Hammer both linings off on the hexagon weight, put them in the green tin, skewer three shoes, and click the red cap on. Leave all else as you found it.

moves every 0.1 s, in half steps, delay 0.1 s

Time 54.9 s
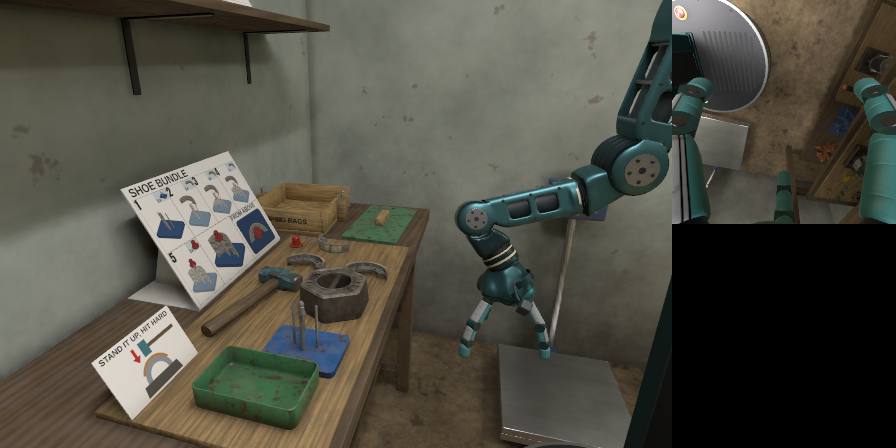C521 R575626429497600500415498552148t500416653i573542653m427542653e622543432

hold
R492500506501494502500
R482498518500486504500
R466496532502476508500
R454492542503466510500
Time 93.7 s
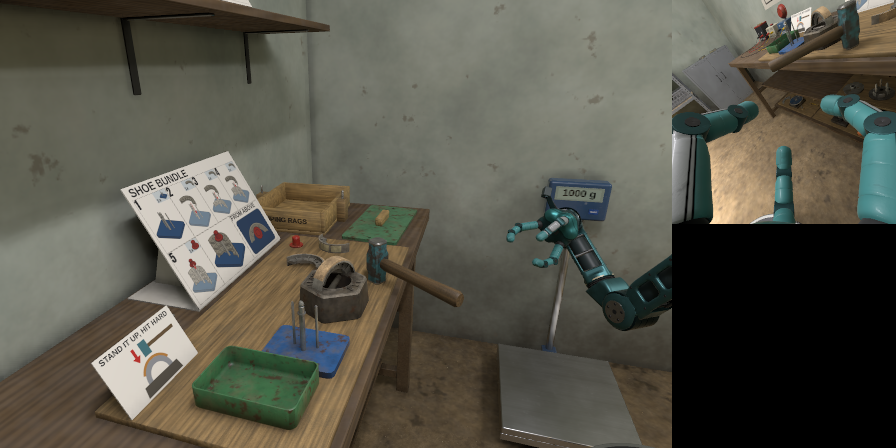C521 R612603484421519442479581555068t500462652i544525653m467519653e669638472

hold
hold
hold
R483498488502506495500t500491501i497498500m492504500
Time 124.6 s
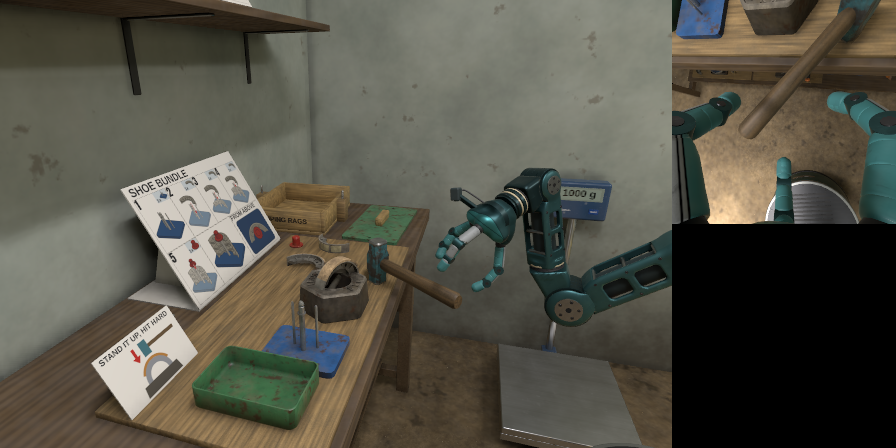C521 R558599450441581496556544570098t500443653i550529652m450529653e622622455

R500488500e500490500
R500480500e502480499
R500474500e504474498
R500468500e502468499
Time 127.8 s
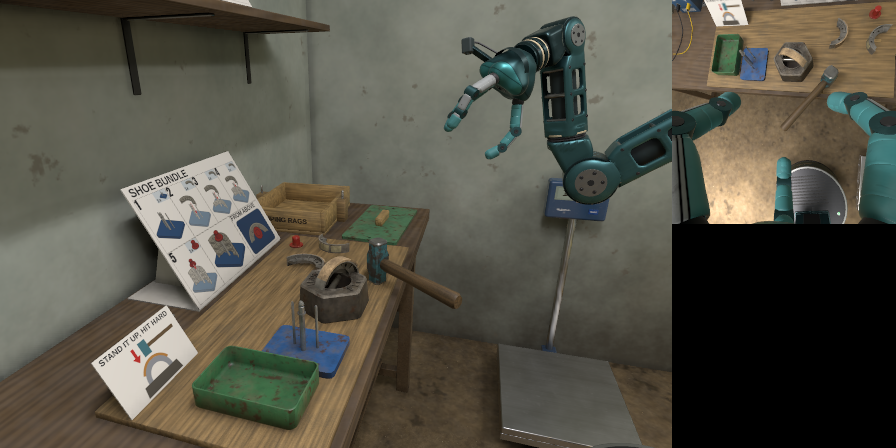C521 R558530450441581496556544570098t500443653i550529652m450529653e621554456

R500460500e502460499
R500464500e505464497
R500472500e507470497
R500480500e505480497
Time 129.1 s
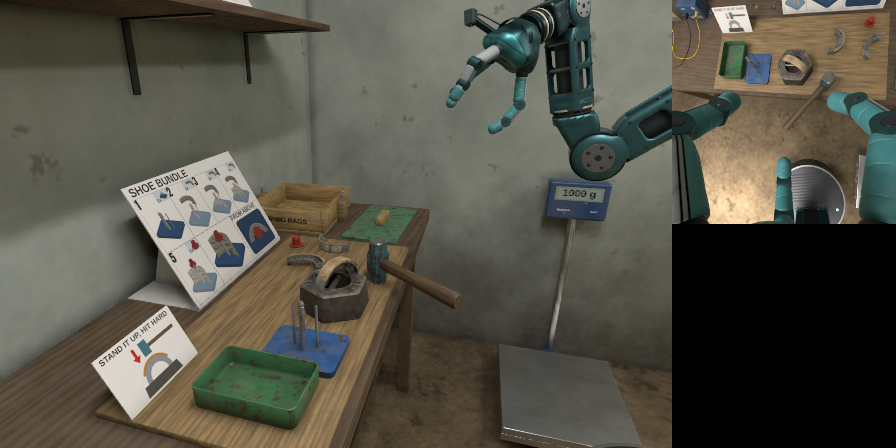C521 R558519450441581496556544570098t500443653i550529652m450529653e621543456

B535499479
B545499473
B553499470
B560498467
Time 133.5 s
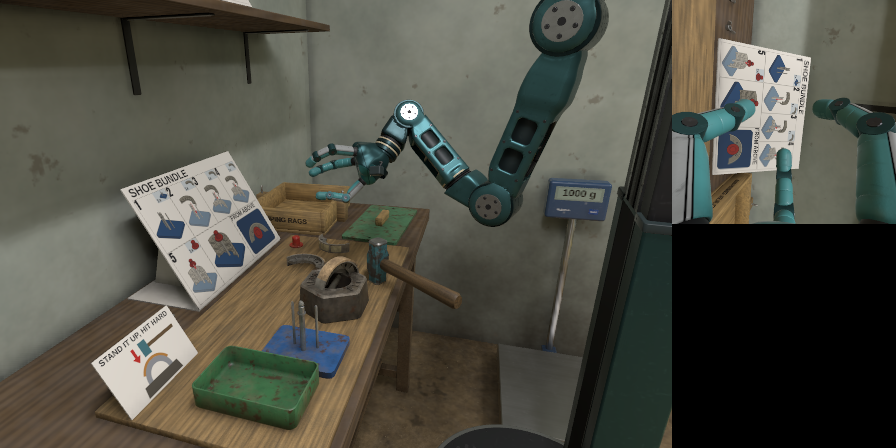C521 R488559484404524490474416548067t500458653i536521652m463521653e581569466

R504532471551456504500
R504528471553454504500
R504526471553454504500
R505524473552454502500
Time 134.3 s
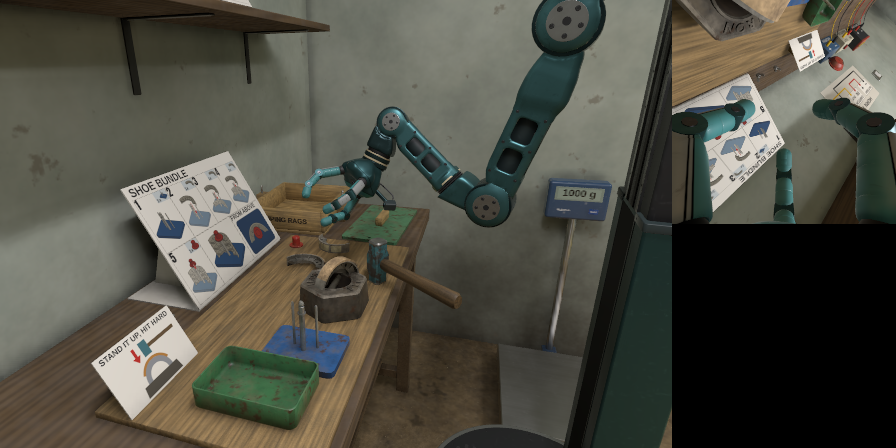C521 R490573470426546450479415452068t500458653i536521652m463521653e577569465

R509514473551452495500
R509510473550452494500
R511508472549454492500
R513510472549454492500
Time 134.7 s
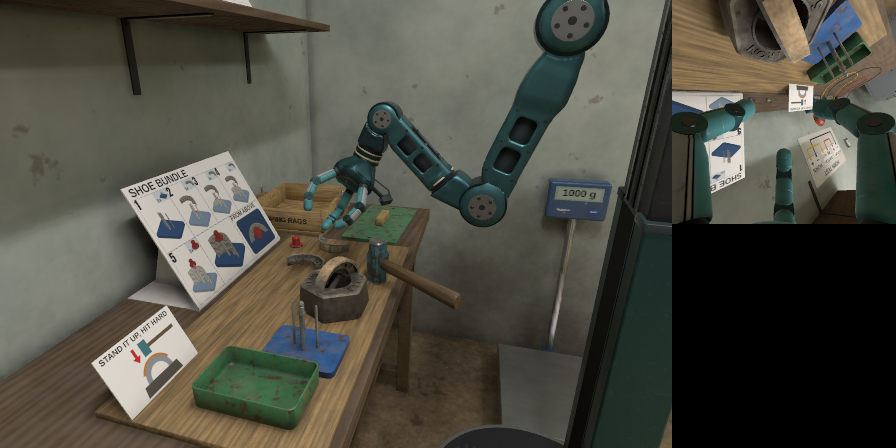C521 R493576465446567449500439421068t500458653i536521652m463521653e573568462

R511508472550452489500
R511506472549452487500
R511508472549454487500
R512512474549456487500
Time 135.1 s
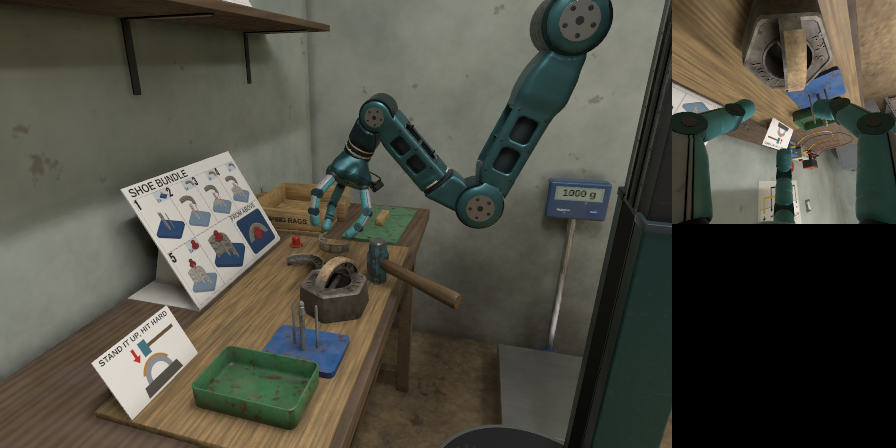C521 R496579459468587463527470408068t500458653i536521652m463521653e568567458

R510514475549456487500
R509518478549454487500
R508520480548458488500
R506518486538466491500
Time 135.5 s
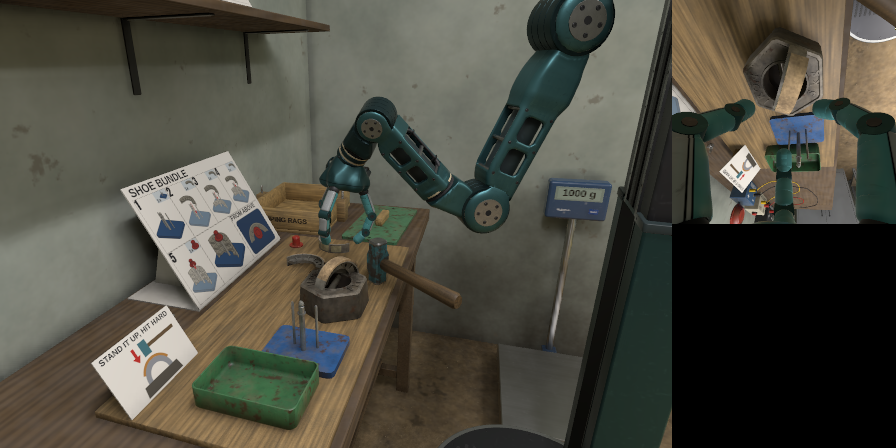C521 R499582455485598490555500417068t500458653i536521652m463521653e568567450

R505514491528476493500
R503508496513488496500
R501502497504496498500
hold
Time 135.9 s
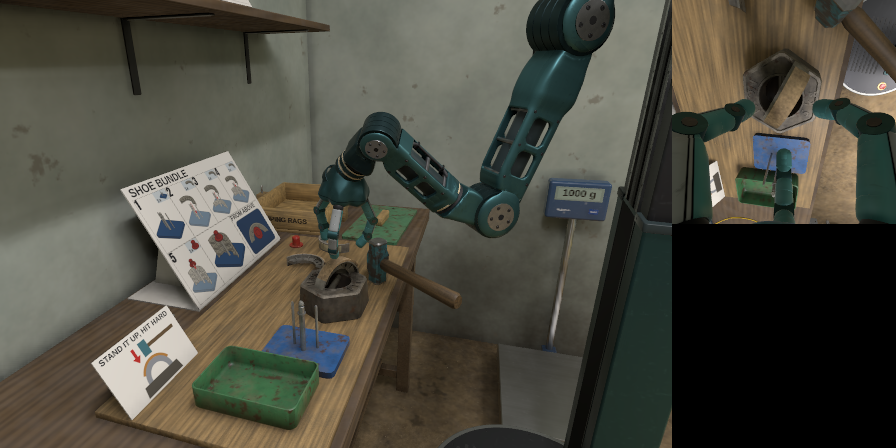C521 R500585453491599509570513430068t500458653i536521652m463521653e571567447

R500500500
R500504500
R500518504
R500534509498500501500
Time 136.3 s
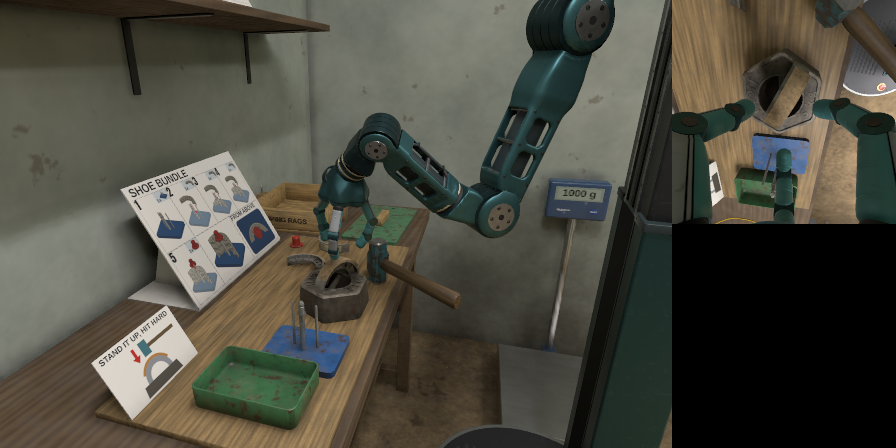C521 R500586453491599509570513430068t500458653i536521652m463521653e571567447

R502540508
R500536504
R501532502
R500528500
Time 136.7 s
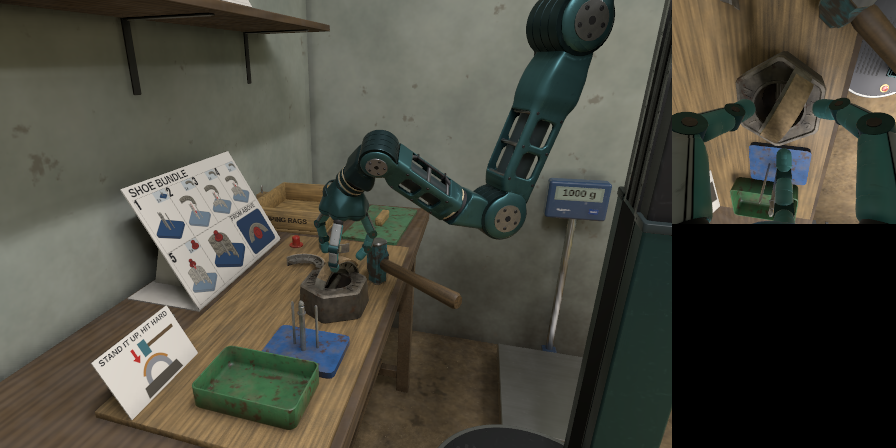C521 R500594454491599508570512430068t500458653i536521652m463521653e574569448

R500516500
R500504500
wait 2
Rt500506500i495497500m505497500
Rt500511500i490494500m510494500
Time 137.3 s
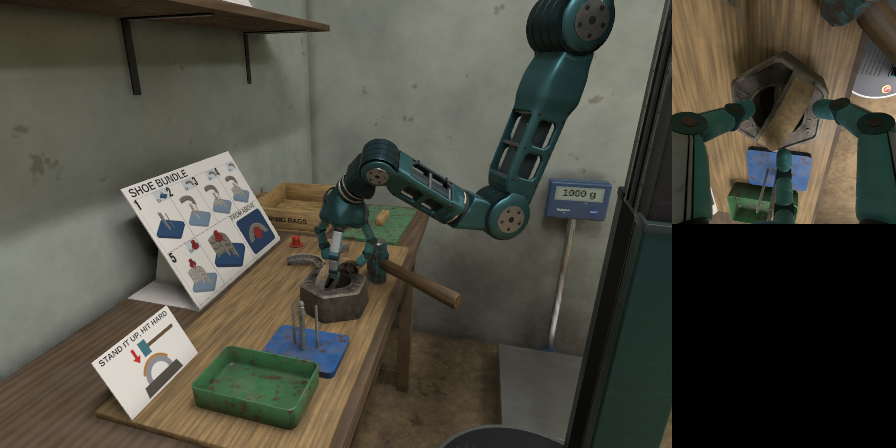C521 R500596454491599508570512430068t500458653i536521652m463521653e576569449

Rt500512500i490494500m511494500
Rt500512500i490494500m511494500
Rt500512500i490494500m511493500
Rt500508500m508496500
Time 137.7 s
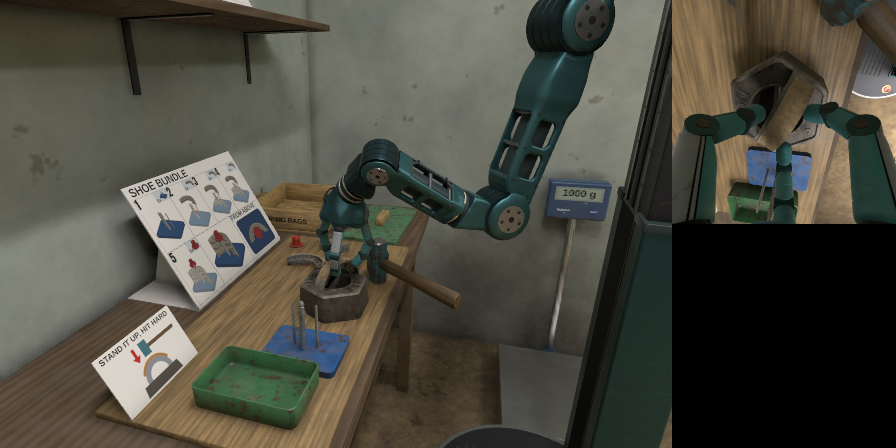C521 R500596454491599508570512430042t500471653i526515652m474515653e576569449

Rt500507496i490494495m511494494
Rt500519489i476486485m525486484
Rt500530481i466480473m535480472
Rt500532482i471483477m530483476
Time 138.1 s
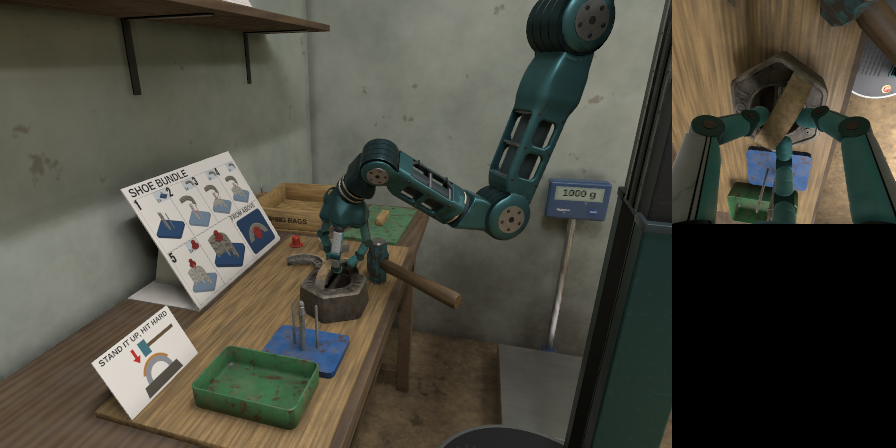C521 R500596454491599508570512430026t500473653i517510650m484509650e576569449

Rt500523487i480488485m519489485
Rt500522488i481489486m519489487
Ri480489486
R500500500t500523486i479488484m521488485
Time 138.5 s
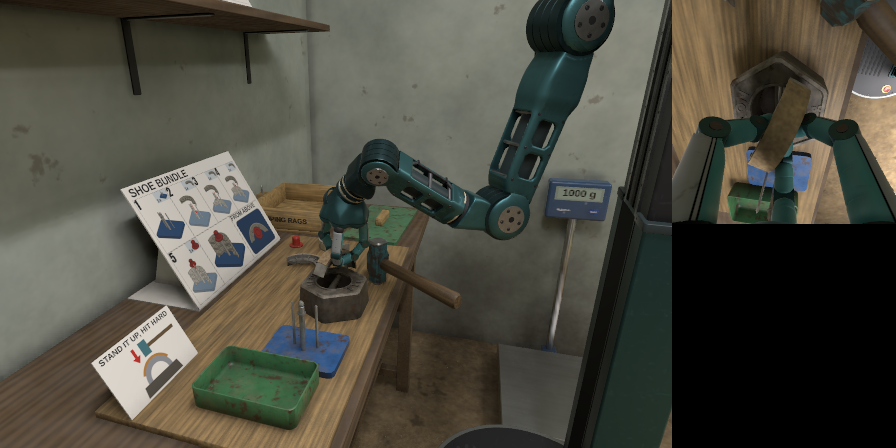C521 R500597454491599508570512430001t500486648i506503644m495503643e576569449

Rt500522487i481489486m519489486
R500498500t500518490i485492490m515492491
R500490500t500515492i489494493m511494494
R500478500t500513494i491495496m508495496
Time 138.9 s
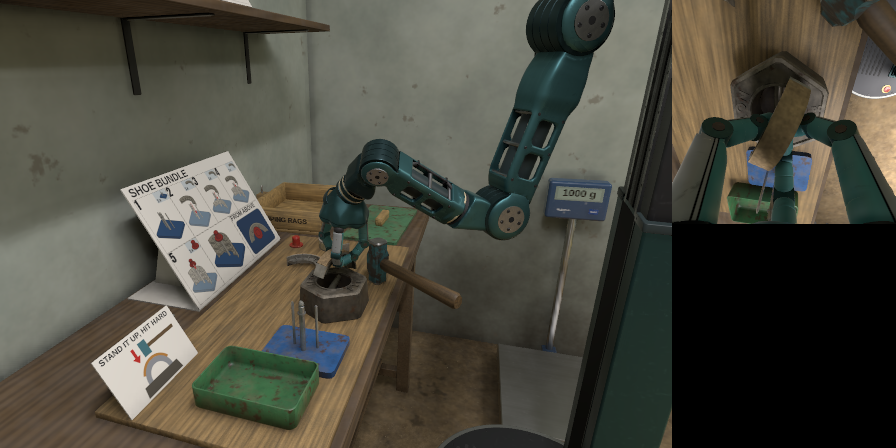C521 R500597454491599508570512430002t500485650i506503645m495503645e576569449

R500474500t500512495i493496497m506496497
R500474500t500510495i495497497m505497498
R500484500t500509496i497498498m503498499
Rt500507497i499500499m501500500
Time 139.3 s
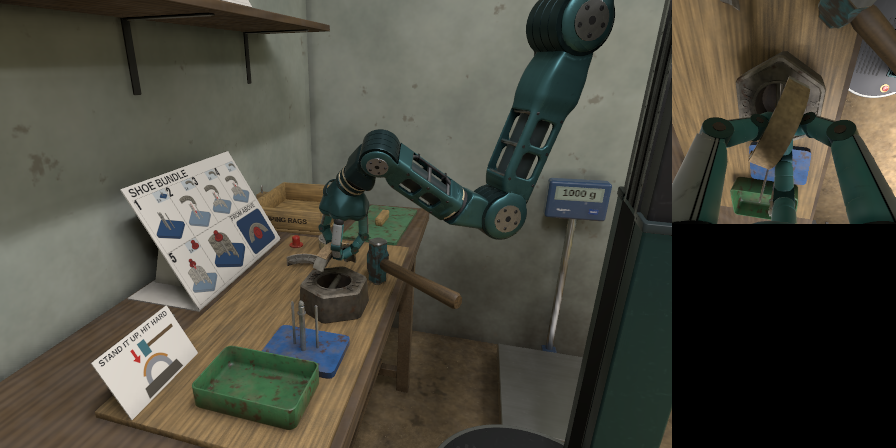C521 R500592454491599508570512430003t500484651i507504647m494503646e574569448

Rt500505497i501500500m499501501
Rt500504498i502501501m497501502
R501498502t500502499i503502502m496502502
R500486513501502502500t500503499i502501501m498501501
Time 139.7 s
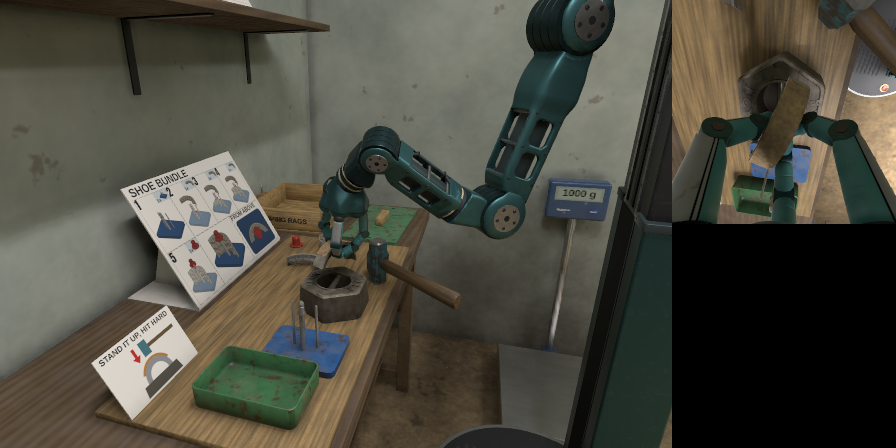C521 R500591454491599508570512430006t500484650i508505648m493504647e574568448

R500476529504502505500
R502482550508502507500t500505499i498499500m502499500
R504496564511502508500
R506504573511502510500
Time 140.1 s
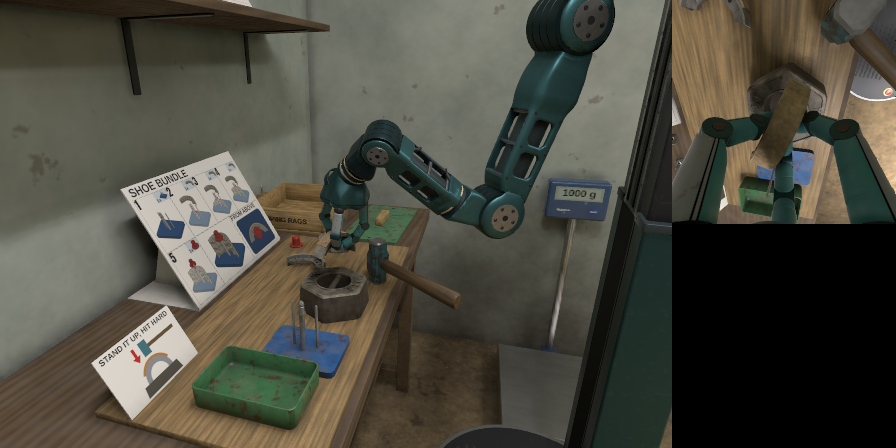C521 R500588459489599511569515430008t500484651i510506649m491505649e574569450

R505506575511502510500t500503499i500500501m500500501
R509508575511504510500t500502499i502501501m498501501
R513508574513504509500t500501500i503502501m498501501
R518512569514504511500i503502501m497502501
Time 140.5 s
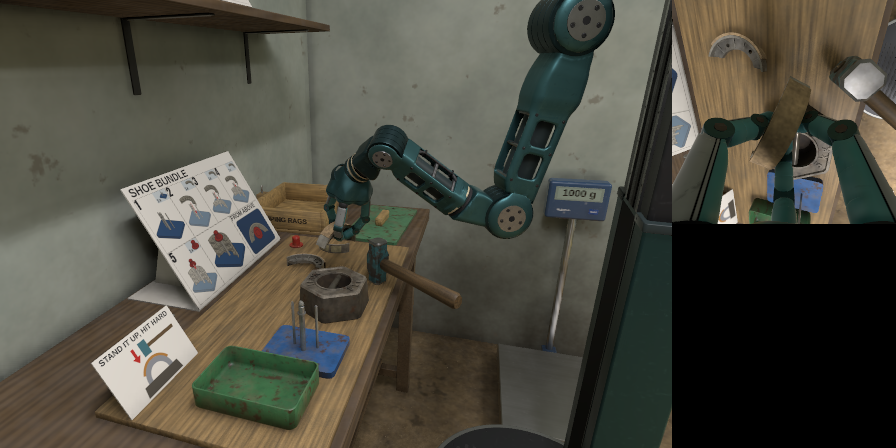C521 R501589477482596519566526430009t500484651i510506650m491505650e581570453

R523518567512504512500t500500501i503502501
R529524566511504510500m497501501
R530526563511506510500i502501501
R532528562512506512500
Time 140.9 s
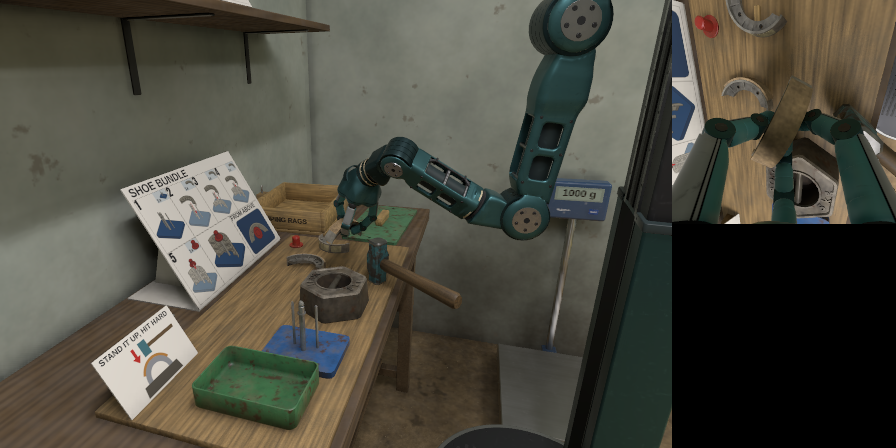C521 R506593492476593528562537431014t500484653i513508651m488507651e591572454

R531530560512504512500m500500501
R535532559511504510500
R537532558511504510500
R538532555512504512500
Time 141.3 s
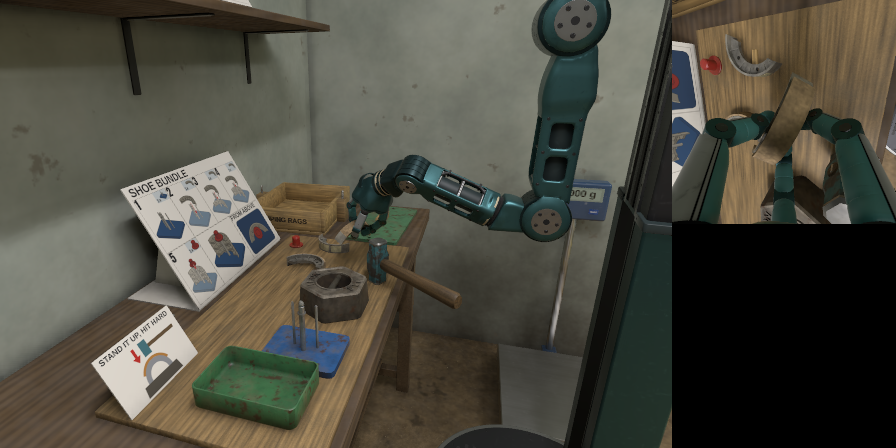C521 R512599505470588537556547432016t500484653i514508652m486508652e601572452

R537532553511504510500
R525532539510504506500
R513532523506502504500
R506530508
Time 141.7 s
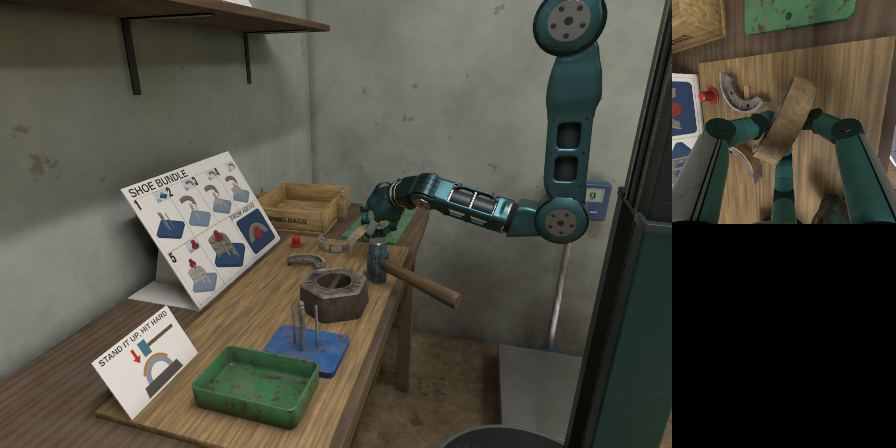C521 R519606516465583544551556434016t500484653i514508652m487508652e607572449

R503526501
R500522500
R500522500
R500514500
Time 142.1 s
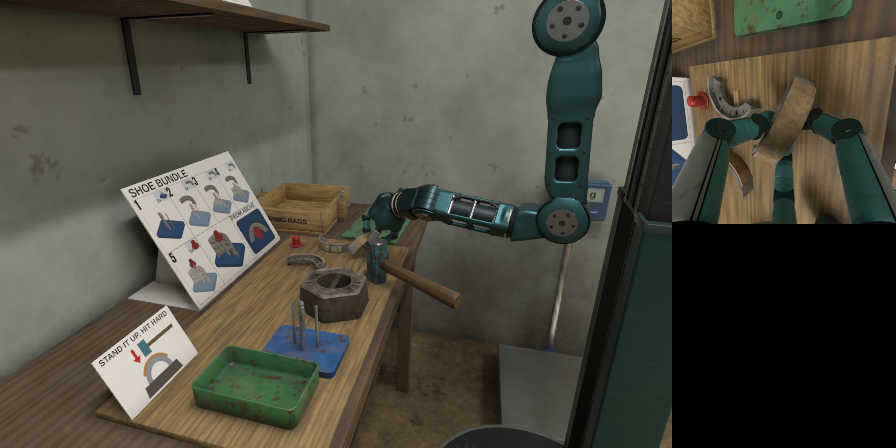C521 R520612517465582545550557435016t500484653i514508652m487508652e607571448

hold
hold
hold
Rt500499500i501501501m499501500
Rt500495500i505503501m495503500
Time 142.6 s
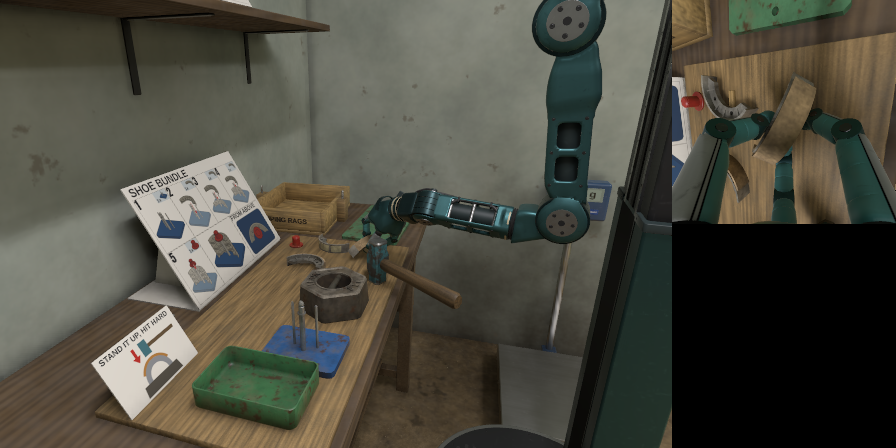C521 R520614517465582545550557435016t500484653i514508652m487508652e607572448

Rt500490500i509505501m490506501
Rt500489499i510506500m489506500
Rt500492500m491505500
hold
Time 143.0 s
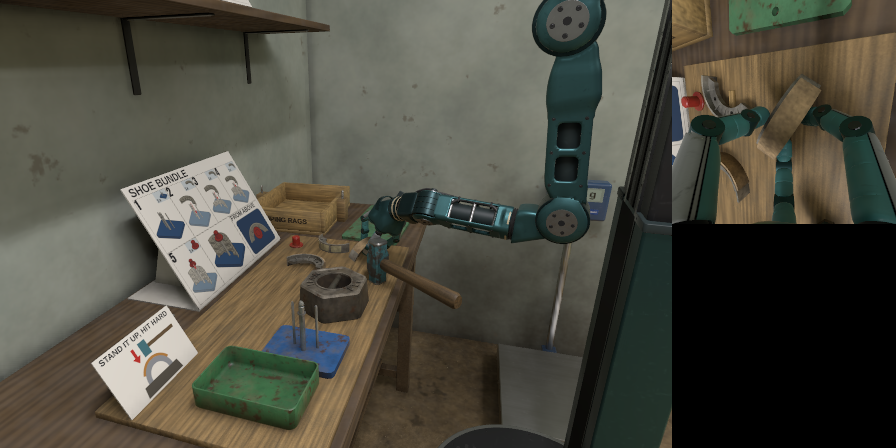C521 R520614517465582545550557435037t500473652i523513652m477513653e607572448

Rt500499500m498501500
hold
Rm501500500
hold
R500498500
R500496500
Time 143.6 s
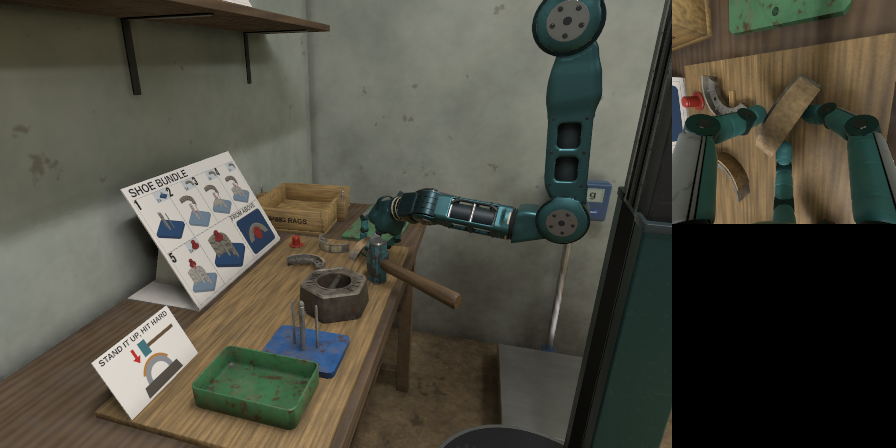C521 R520614517465582545550557435043t500470652i526515652m474515652e607572448

R500496500
R500496500
R500496500
hold
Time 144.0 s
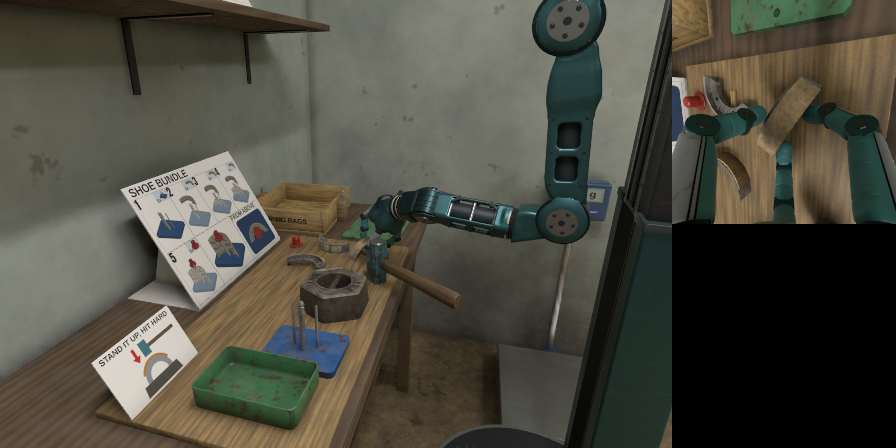C521 R520613517465582545550557435043t500470652i526515652m475515652e607572448

hold
hold
R504500494501498502500
R507502488
R508504485500496500500
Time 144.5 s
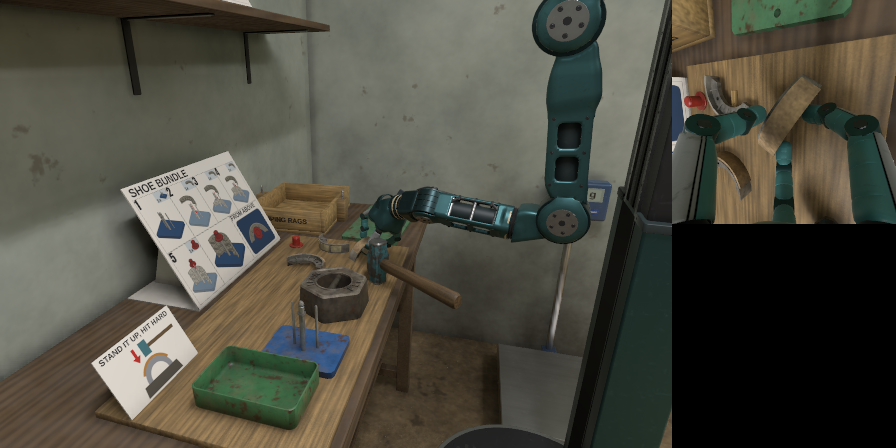C521 R520613517464582545550557435043t500470652i526515652m475515652e608571448

R508502485
R508502485500496500500
R508502485500496500500
hold
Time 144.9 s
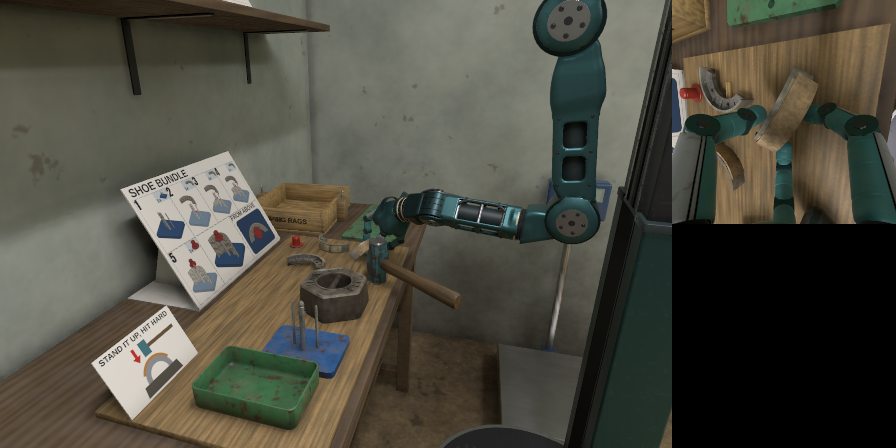C521 R522613513463582544552557437043t500470652i526515652m475515652e611571447

hold
hold
R500502500t500498500i502501500m498501500
R499504503t500492500i507504500m493504500
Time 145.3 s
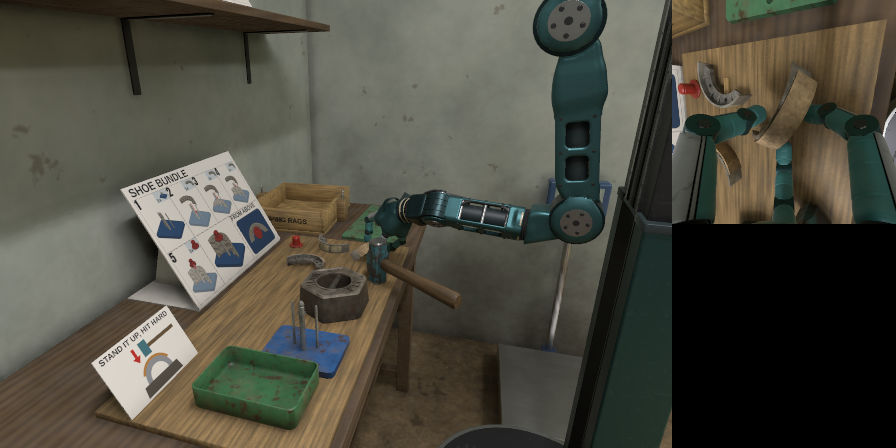C521 R523613512463582544553558437043t500470652i526515652m475515652e612571446

R499506503t500487500i511507500m488507500
R499504503t500484500i514508500m485508500
R499504503t500483500i515509500m484509500
R499504503t500483500i516509500m484509500
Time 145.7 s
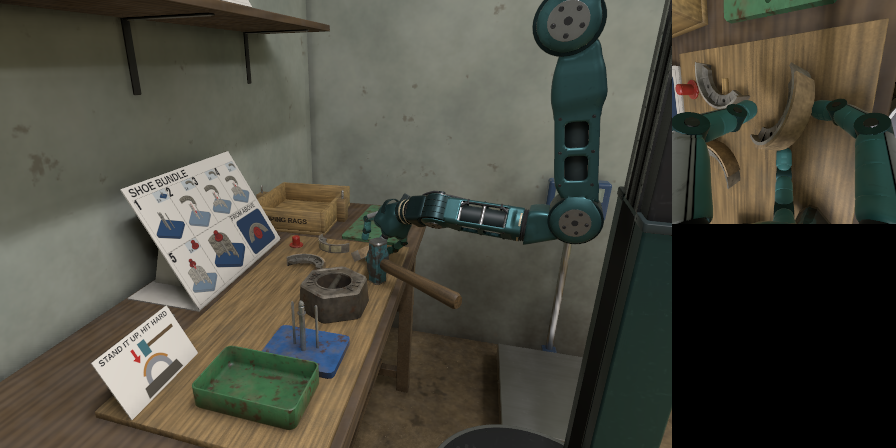C521 R522614513463582544553557437067t500457653i536521653m464521653e612571446

R499506503t500488500
hold
R501506502i506503500m494504500
Ri507504500m493504500
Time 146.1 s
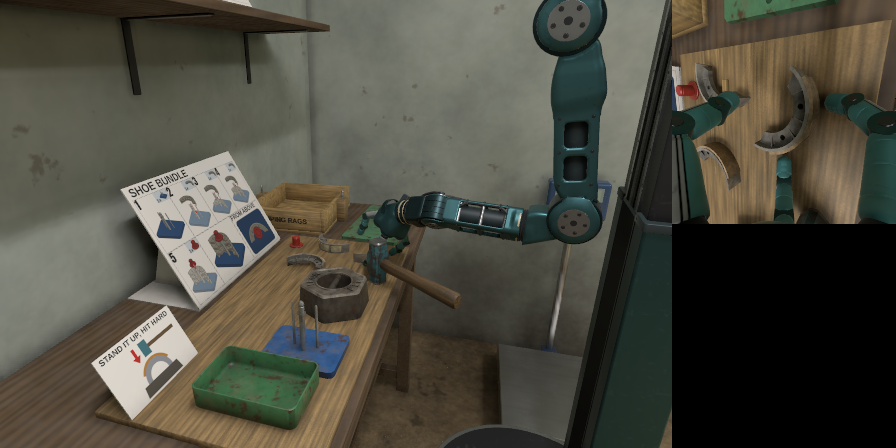C521 R522615513462582544552558437097t500441653i548528653m452528653e611571446

Rm493504500
R499506503i508505500m492505500
Rm492505499
Ri509505499m492505499
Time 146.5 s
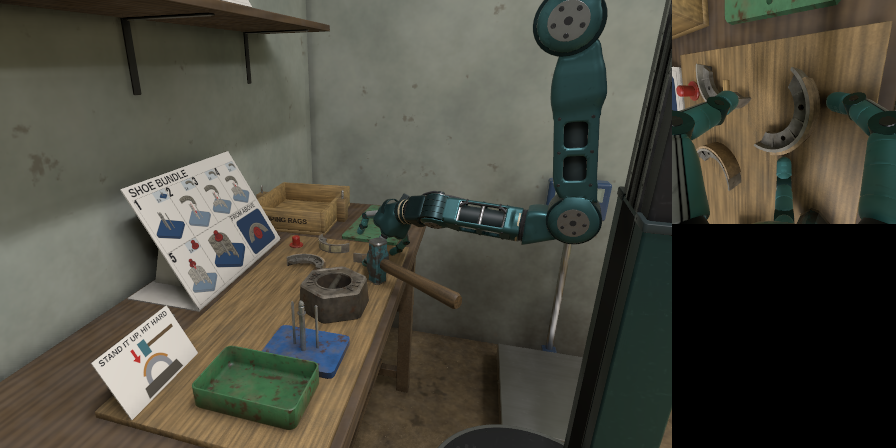C521 R522615513462582544552558437100t500440653i549529653m450529653e611571446

Rm492505499
R501506502i509505499
R501506502
R501506502
hold
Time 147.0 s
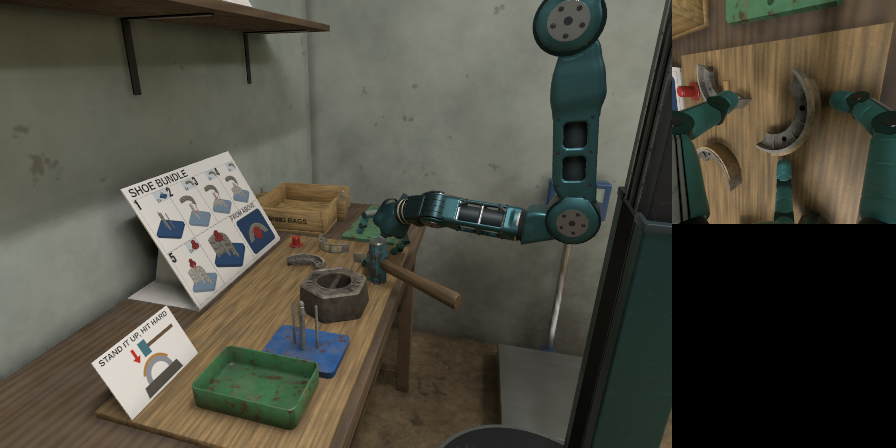C521 R522614514462582544552558437104t500440653i552530652m447531652e611571447

R501504502i507504500
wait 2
R500504500i505503500m497502500
hold
Ri504502500m498501501
Rm499501501
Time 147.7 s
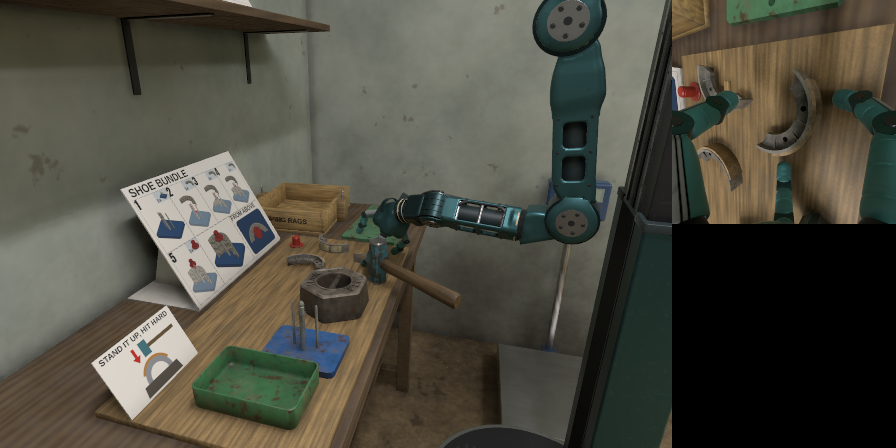C521 R522614514463582544553558437108t500440653i554531652m445532652e611571447

Ri503502500m500500501
Ri502501500
R501502502
R500480500i501501500m501499500
R496454502497504499500
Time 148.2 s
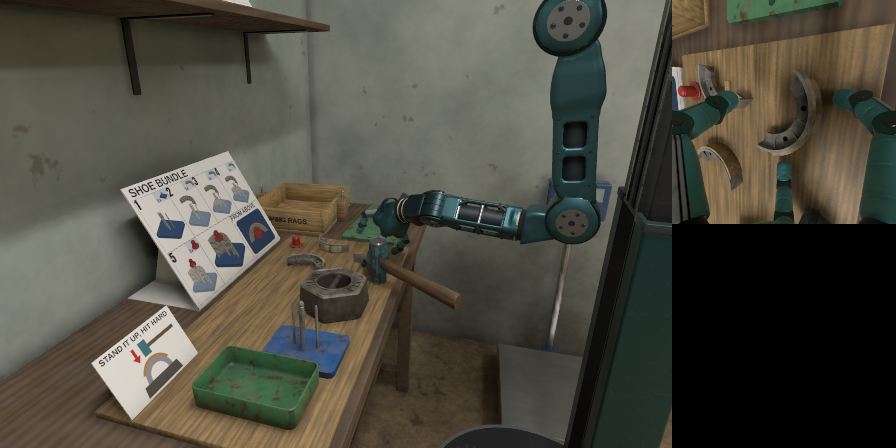C521 R522614514462582543553557437108t500440653i555532653m445532653e611571447

R483438502489516496500i498499500m502499500
R469442499481528493500i497498500m502499500
R459458498477536493500
R454474496475538494500i498499500
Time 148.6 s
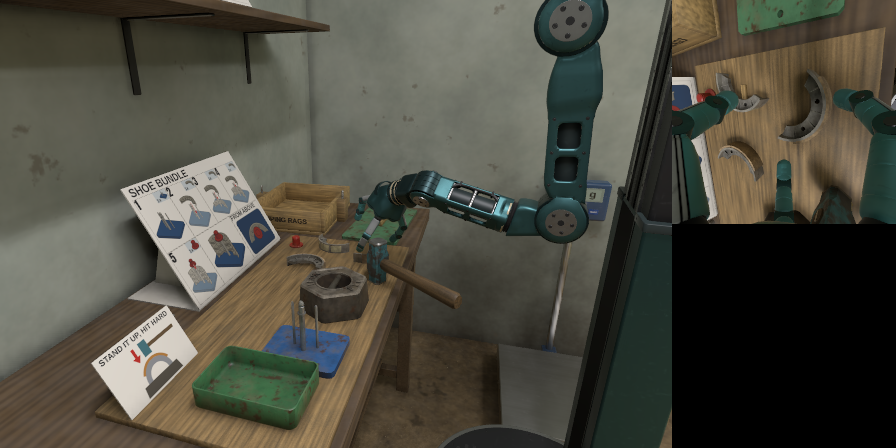C521 R519603514469586541546551428106t500440653i554531653m447531653e604572450

R453490494475538494500
R455498495476538496500
R455500495474538497500
R454502493475536499500
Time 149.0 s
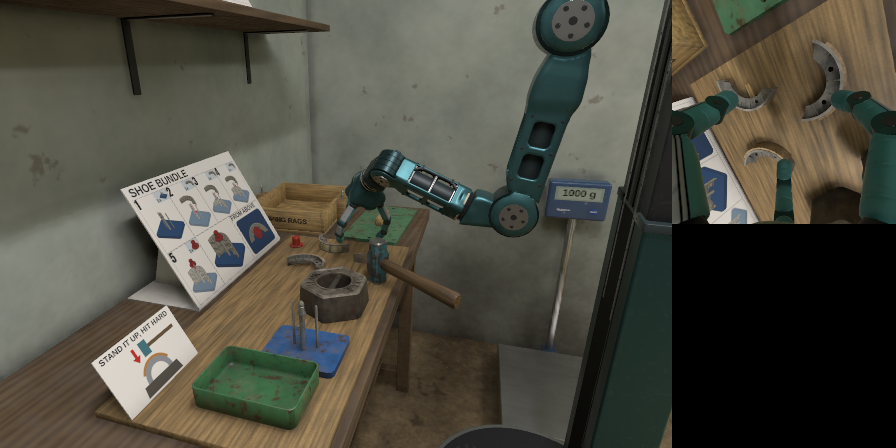C521 R509600513482593532525535410105t500440653i553530653m447530653e584571458

R454504493475536499500
R455506495474538497500
R455506495474538497500
R454506493475536499500
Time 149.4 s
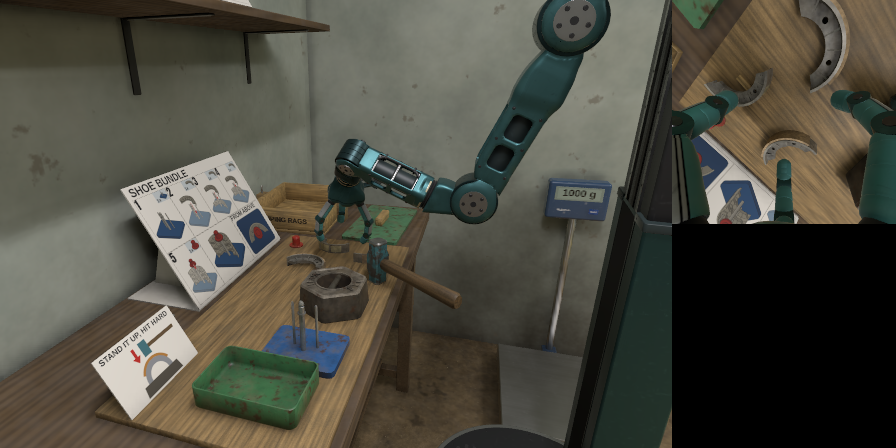C521 R500601511490598517499517402105t500440653i553530653m447530653e566565464

R454506493475536499500
R457506494475538499500
R457506494475536499500
R459506493478534500500
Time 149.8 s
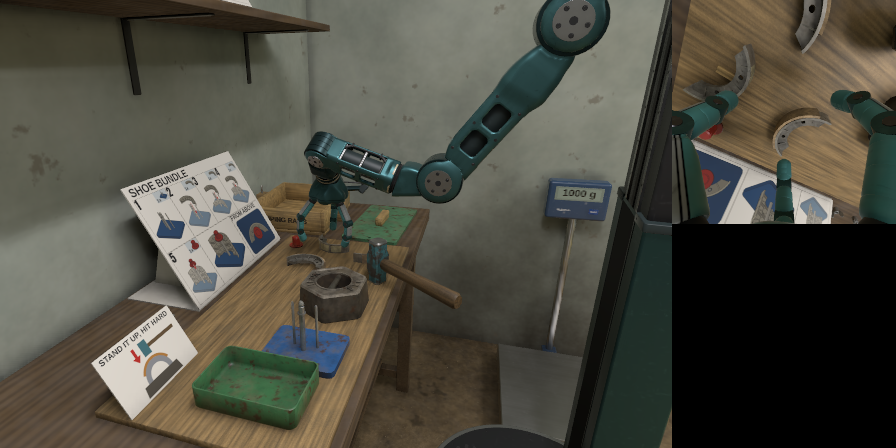C521 R490603509494600501471499404105t500440653i553530653m447530653e551556470

R469504495482528500500
R480502496487520500500
R490500498
R497500499498502501500
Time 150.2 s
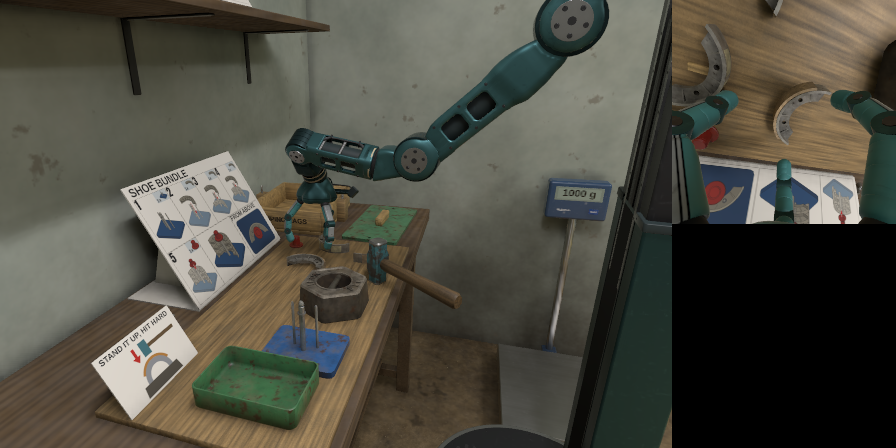C521 R483604508493599489452487413105t500440653i553530653m447530653e541546475

hold
hold
Rt500510500i510506500m490506500
Rt500525501
